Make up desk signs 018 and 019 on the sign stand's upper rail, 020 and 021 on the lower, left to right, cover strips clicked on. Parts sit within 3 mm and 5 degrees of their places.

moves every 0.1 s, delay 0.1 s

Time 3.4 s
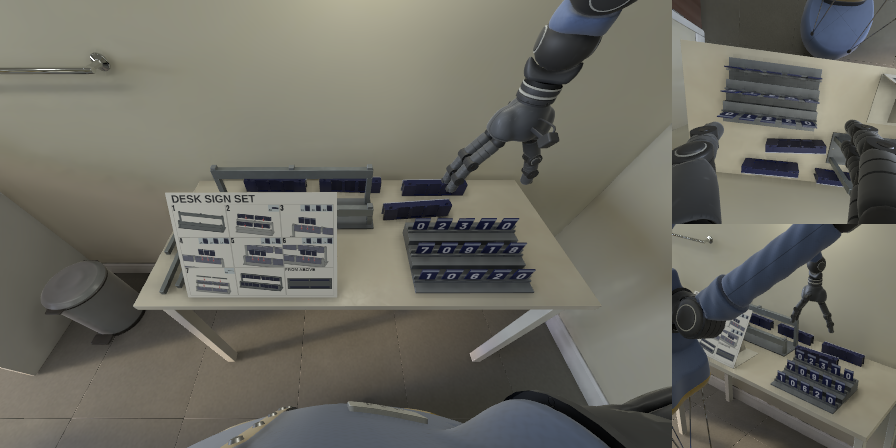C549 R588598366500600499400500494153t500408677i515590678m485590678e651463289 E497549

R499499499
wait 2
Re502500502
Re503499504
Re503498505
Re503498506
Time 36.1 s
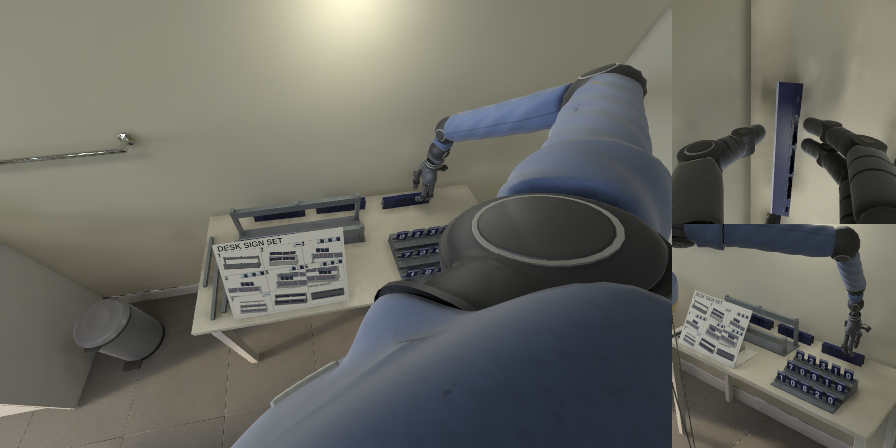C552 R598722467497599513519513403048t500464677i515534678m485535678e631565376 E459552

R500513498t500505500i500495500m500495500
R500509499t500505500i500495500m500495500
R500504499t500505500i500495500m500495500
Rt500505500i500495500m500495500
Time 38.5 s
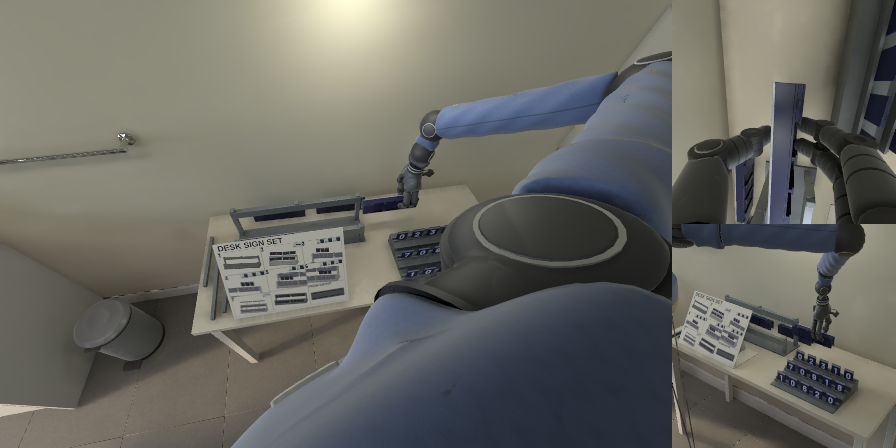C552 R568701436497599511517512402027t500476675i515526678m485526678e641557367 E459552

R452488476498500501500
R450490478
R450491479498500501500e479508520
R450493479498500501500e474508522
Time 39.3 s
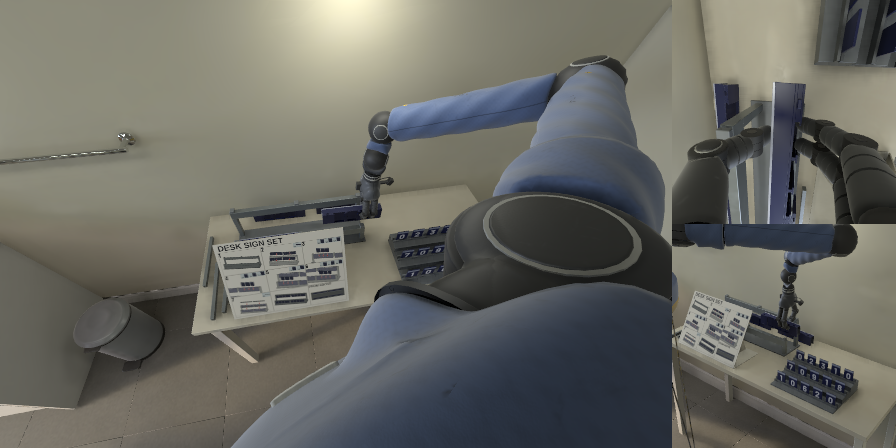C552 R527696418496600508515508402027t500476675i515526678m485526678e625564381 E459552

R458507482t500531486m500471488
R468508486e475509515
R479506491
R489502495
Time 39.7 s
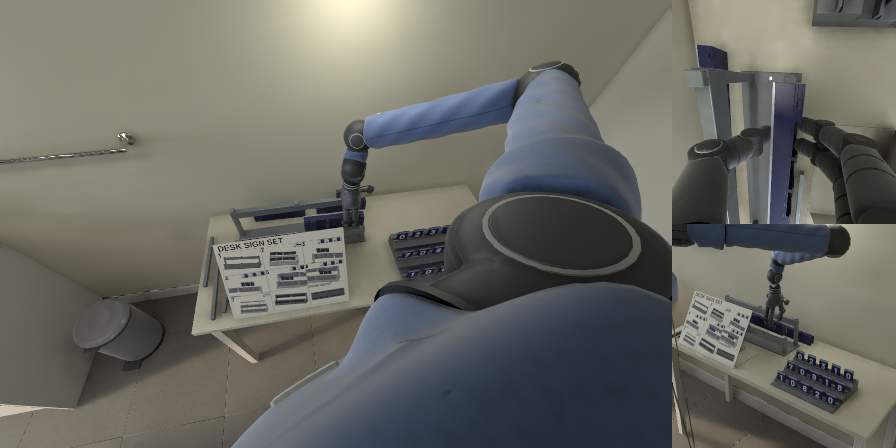C552 R511700411496600507515507401027t500476675i515526678m485526678e612569389 E459552

R497499496499500501500
hold
hold
R500500498501499500500
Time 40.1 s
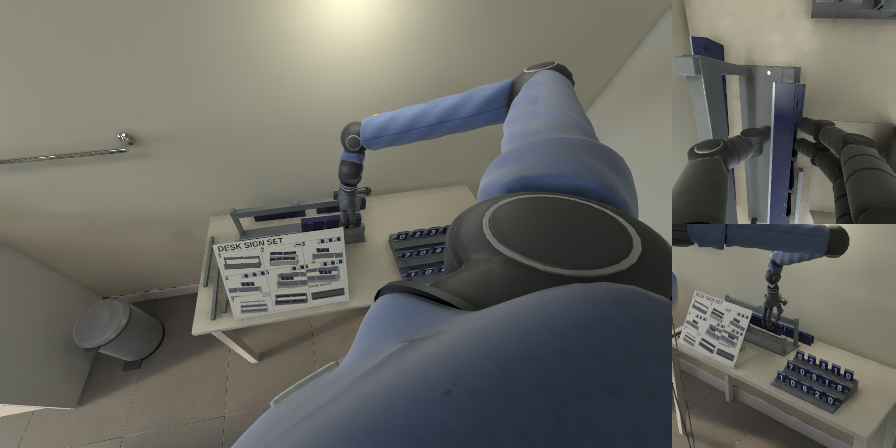C552 R509701411495600506515507401027t500476675i515526678m485526678e610570390 E459552

R501503498
R502505497501499499500
R502506497501499499500
R501507497
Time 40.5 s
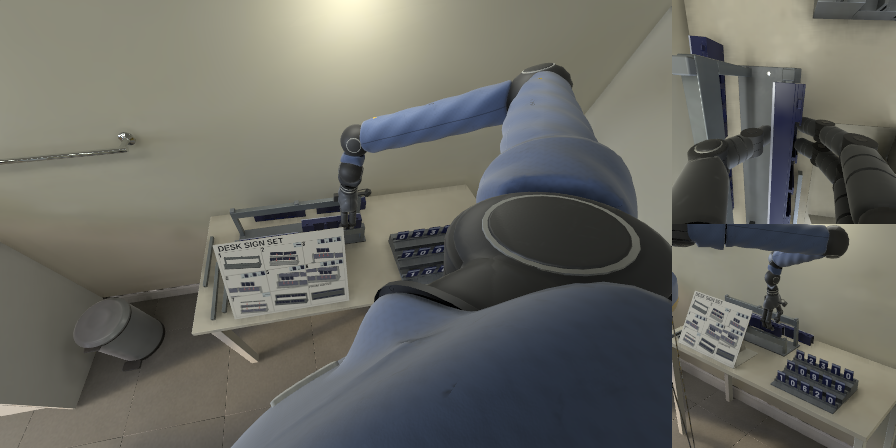C552 R510703410496600507517508402027t500476675i515526678m485526678e609570391 E459552

R501507498
R500506499
R499506499
R499506498
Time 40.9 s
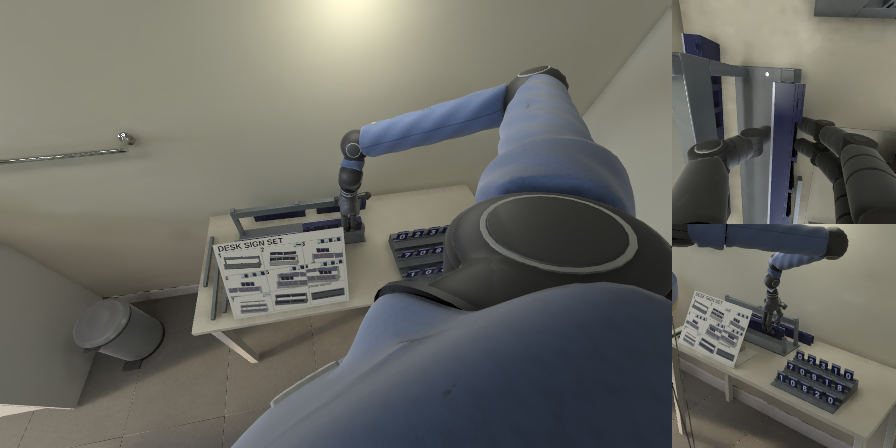C552 R510707410497600508517508402027t500476675i515526678m485526678e608572391 E459552

R500505498
R500502498
R500500498
hold
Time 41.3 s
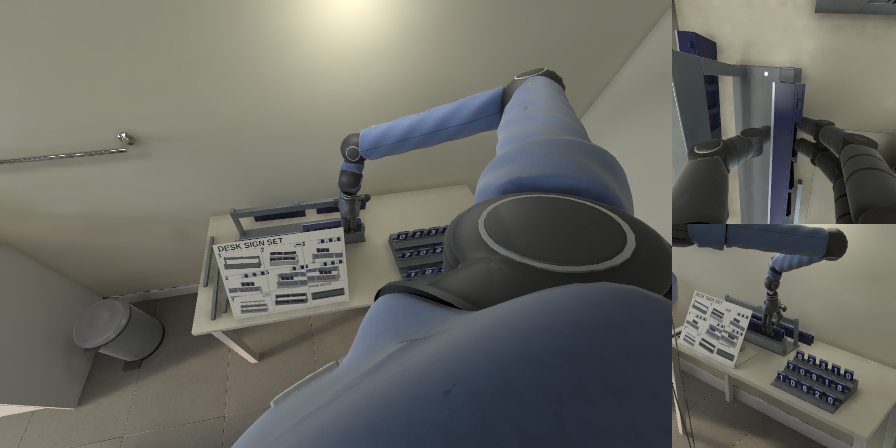C552 R510709410497600508517508402027t500476675i515525678m485526678e608573391 E459552

hold
R499505499
R499512499
R500517499
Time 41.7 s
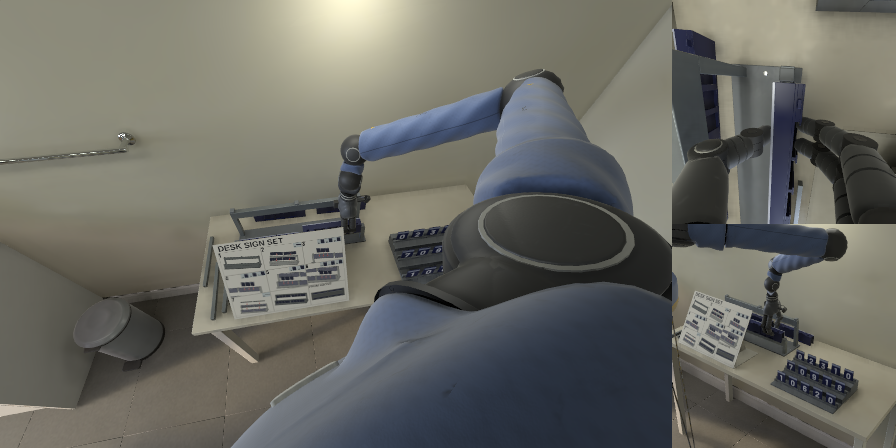C552 R510711410497600508517508402027t500476675i515525678m485526678e607573391 E459552

R500519498t500523491i500478492m500478492
R500517498t500508498i500492498m500492498
R500512498t500499500i500501500m500501500
R500505498t500498500i500502500m500502500
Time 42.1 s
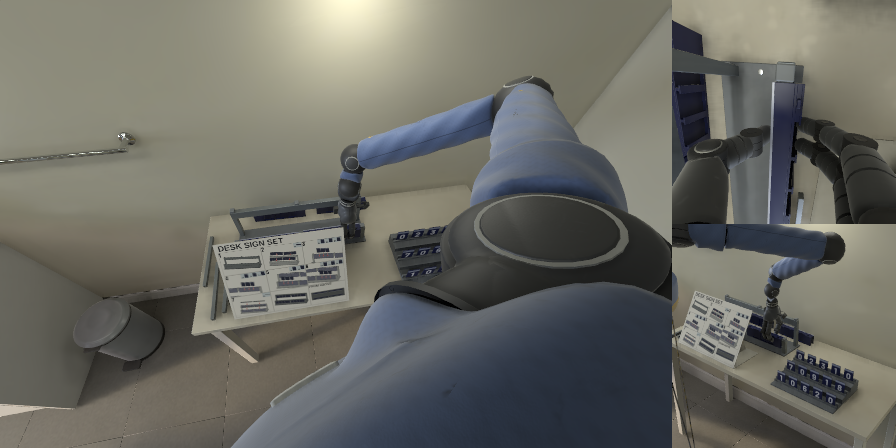C552 R510719410497600507517508402029t500475676i515526678m485526678e605577392 E459552

Rt500498499i500503500m500503500
Rt500497499i500504500m500504500
R500499499t500493500i500506500m500506500
Rt500493501
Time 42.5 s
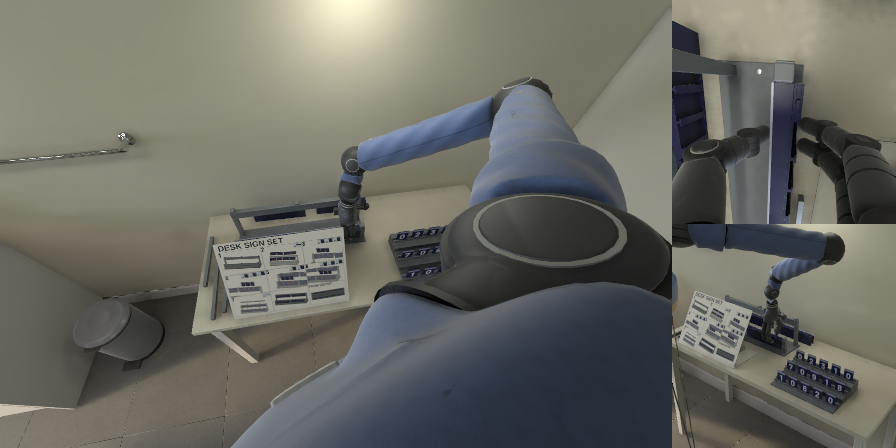C552 R510720410497600508517508402036t500471675i515529678m485530678e605578392 E459552

Rt500495501i500503500m500503500
R500497499
R500490499
R500482499t500504500i500496500m500495500e503491500
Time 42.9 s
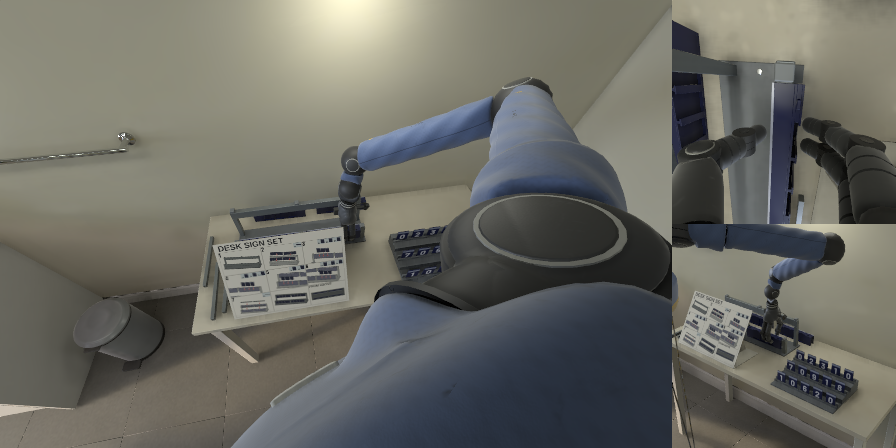C552 R510720410496600508517508402046t500466676i515533678m485533678e605578392 E459552

R501474500500501500500i500495500
R502468503500504500500t500504500i500495500m500494500
R505467507500508500500t500504500i500495500m500494500
R505467511499513500500t500504500i500495500m500495500
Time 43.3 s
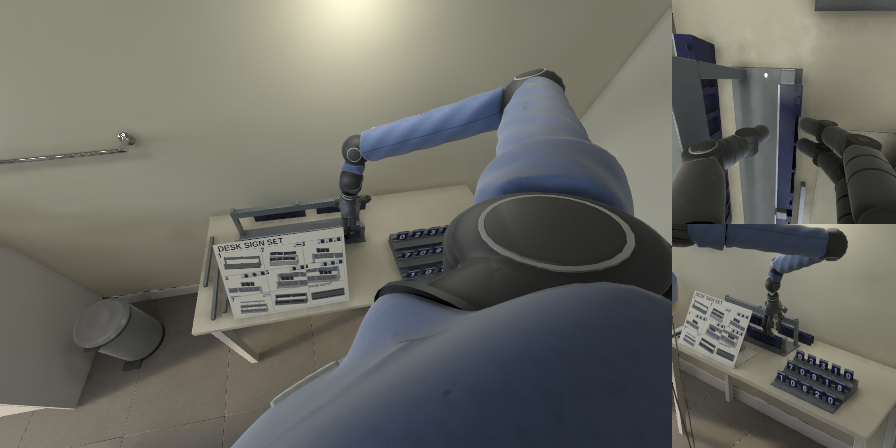C552 R511711411496600508515508401038t500469676i515529678m485529678e608573391 E459552

R506470514498519501500t500504500i500495500m500495500
R506472516499523501500t500504500i500495500m500494500
R507474518499526501500t500504500i500495500m500495500
R507476520498528501500t500504500i500495500m500494500
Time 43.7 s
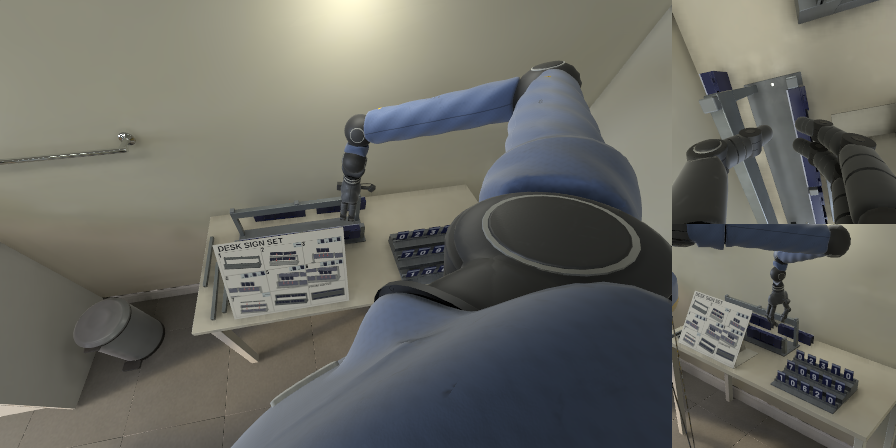C552 R513697418497600508484507402026t500474676i515523678m485522678e612569389 E459552

R506479521498528501500t500504501i500495500m500494500
R506482521499528501500t500504501i500495500m500494500e499495501
R506486523499528501500t500504500i500495500m500494500e498494502
R506489524499528501500t500506500i500495500m500494500
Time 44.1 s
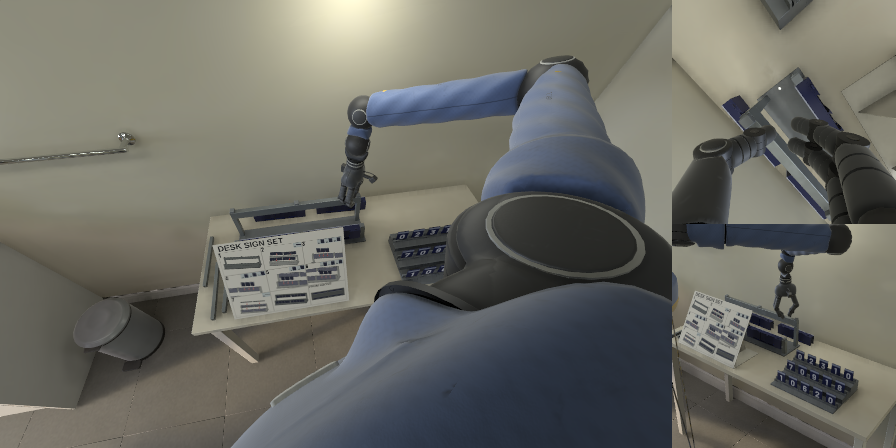C552 R516689428498600506444504417015t500479677i515517678m485515678e613566389 E459552

R505493526499528501500t500506500i500495500m500494500
R506496526499528501500t500505500i500495500m500494500
R507500526499527501500t500506500i500495500
R507503526500525501500t500506500i500495500
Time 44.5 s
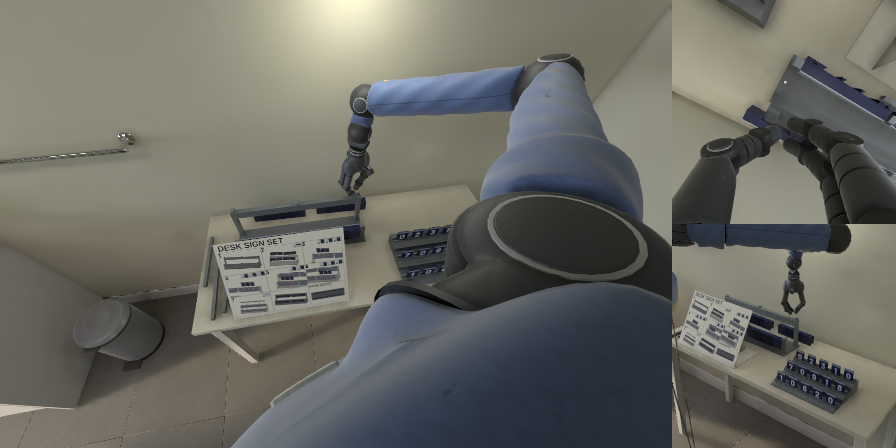C552 R519687439498600505415501447003t500485677i515512678m485509679e612566390 E459552

R506507524500522501500t500505500i500495500
R506511522500519500500t500504498i500497498m500496498
R507515520500515500500t500514493i500489495m500489495
R507517518500511500500t500522488i500482491m500482491
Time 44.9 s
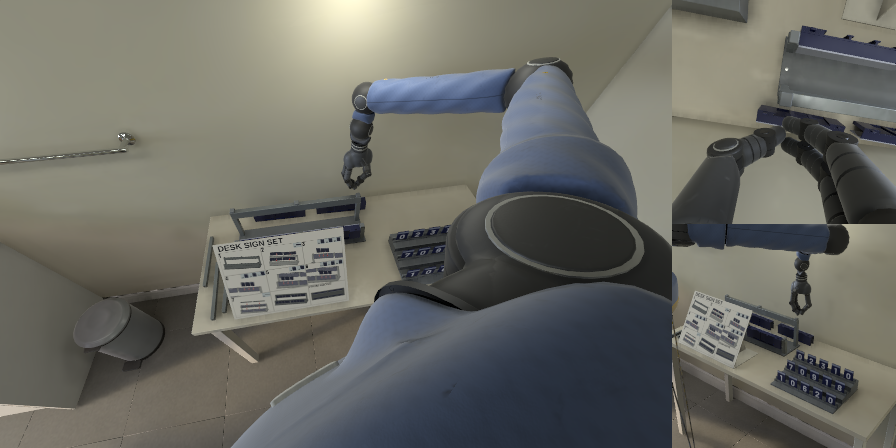C552 R521691449499600504404500473000t500491677i515507678m485507678e608568391 E459552

R506514514501507500500t500527484i500479489m500478488
R503509509501504501500t500520489i500484493m500484492
R502504504501502500500t500513492i500490495m500489494
R501500500501501500500t500507496i500495498m500494497
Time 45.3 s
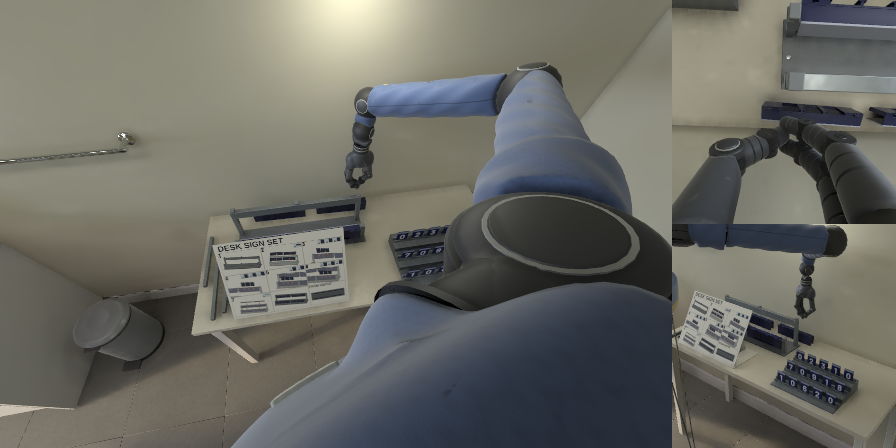C552 R524698456499600504401500485000t500495674i515503676m485503677e605571392 E459552

Rt500501498i500499499m500498499
Rt500497501i500503501m500503501
R499499499i500503501
R499506502e492502504
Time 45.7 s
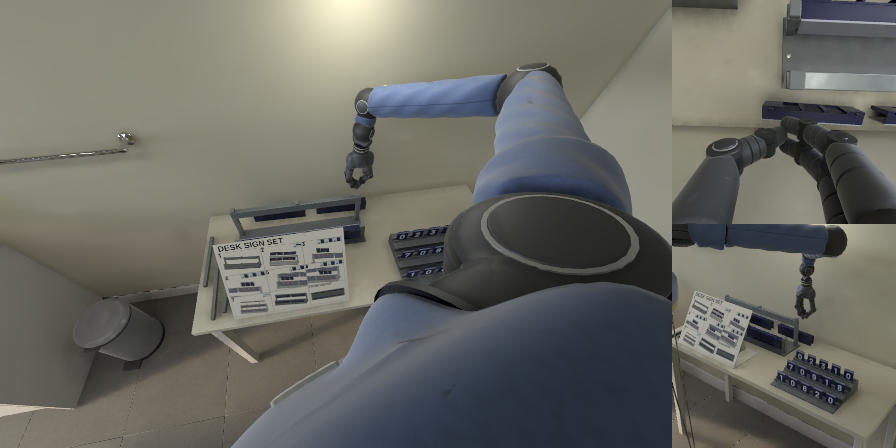C552 R524698456499600505401500486000t500493675i515505677m485505677e605571392 E459552

R500514505t500499500
R500521506500501500500
R500525505
R500528502t500505498i500496499m500496499
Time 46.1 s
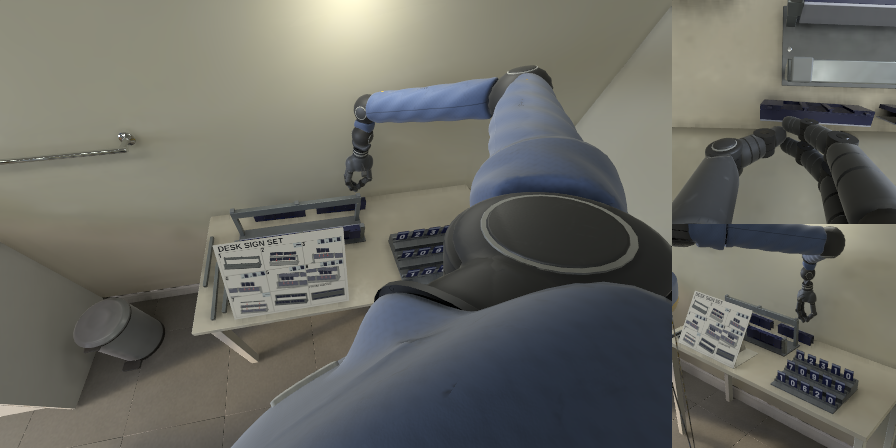C552 R524706459499600504401500487000t500491675i515507677m485506677e602573394 E459552

R500528500t500518491i500486493m500486493
R500524498t500528483i500477488m500477488
R499518498t500523486i500481490m500481490
R500509498t500516491i500487494m500487493
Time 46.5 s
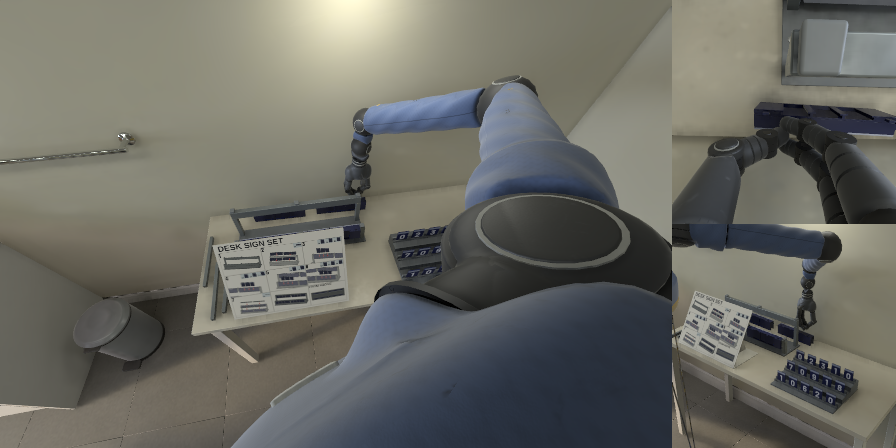C552 R524717459499600504401500487000t500496673i515503676m485503676e598578394 E459552

R500502499t500510494i500492496m500492496
Rt500504497i500497498m500496498
Rt500498500i500501500m500501500
Rt500495501i500504501m500503501
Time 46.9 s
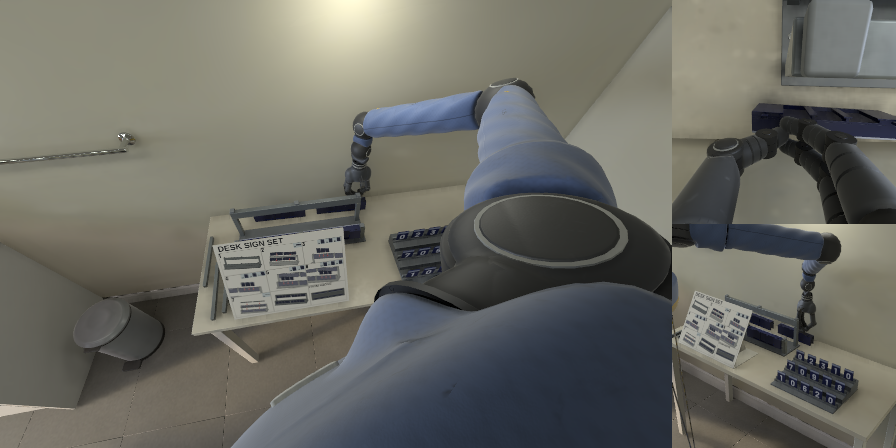C552 R524719459499600505401500487000t500494673i515504676m485504677e598579395 E459552

R500501499m500503501
R500505498
R500506498i500501501
R500505499t500511495i500491496m500491496
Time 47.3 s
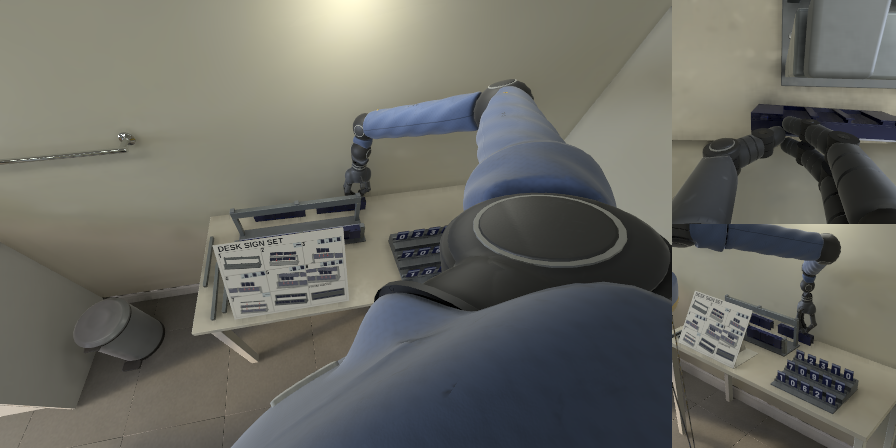C552 R524721459499600505401500487000t500490674i515507677m485506677e597580395 E459552

R500505499t500524488i500481491m500481491
R499504498t500529482i500476487m500476487
R500503498t500522487i500483491m500482490
Rt500515491i500488494m500487493
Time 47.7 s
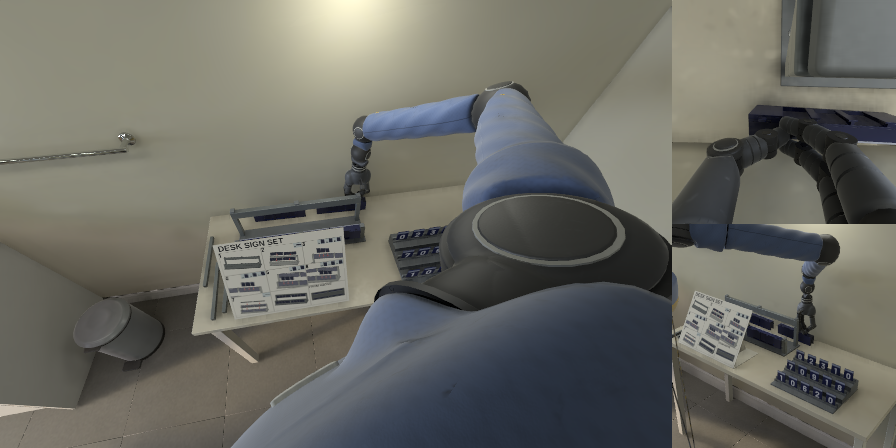C552 R524723459499600505401500487000t500496672i515503675m485503676e596581395 E459552

Rt500509495i500493497m500492496
Rt500504498i500497500m500497499
R502502498t500515492i500489495m500488494
R507502499t500525484i500480490m500479488e499499501
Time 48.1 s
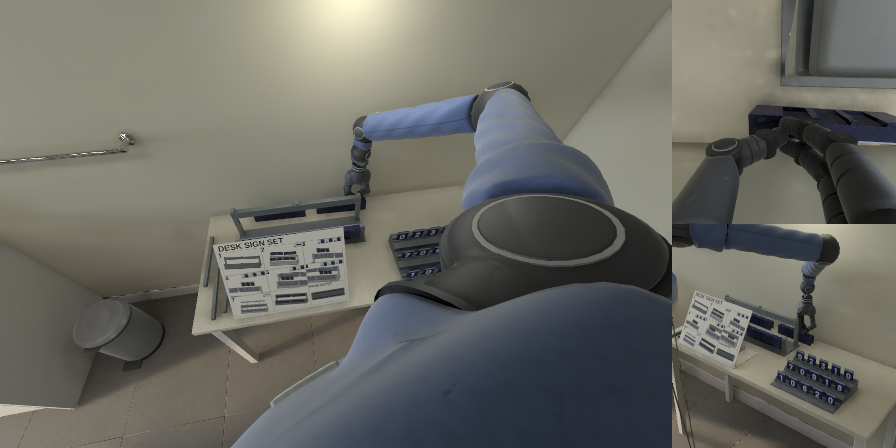C552 R524723460499600505401500487000t500494673i515503675m485503676e596581395 E459552

R513502500t500526484
R523502501
R531502500i500480490
R535502498t500524485
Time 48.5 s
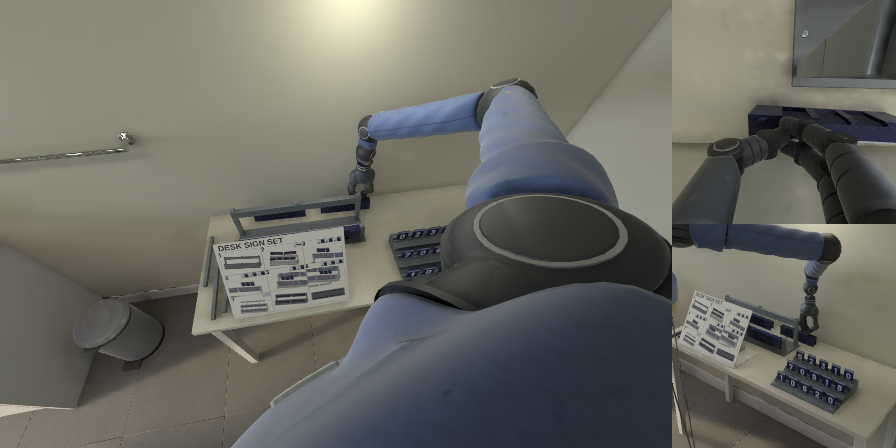C552 R531723460499600505401500487000t500497672i515503675m485503676e599580394 E459552

R535502495m500479488
R536502493i500479490
R535502493t500522487i500481491m500480490
R531503493t500517490i500486493m500485492
